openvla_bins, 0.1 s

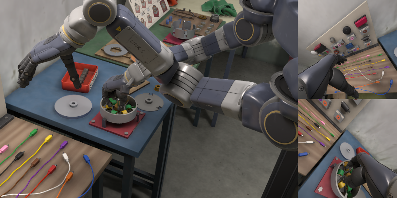R -115 22 1183, -4 74 67, -90 -32 30, 12, tips 16 28 124, 16 66 125, 7 44 64, -10 42 57, -22 41 52. L -227 -42 823, -9 81 58, 99 12 -1, 96, tips 15 12 123, 21 -106 124, 4 -106 125, -13 -107 122, -28 -104 102. Base. Camera 803, 9 -81 -58

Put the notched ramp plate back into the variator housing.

128 125 126 128 128 128 34 128 128 128 128 128 128 128 128 129 128 127 128 128 128 128 128 128 128 128 128 128 255 128 128 128 128 128 128 128 128 128 128 128 128 128 128 128 128 128 128
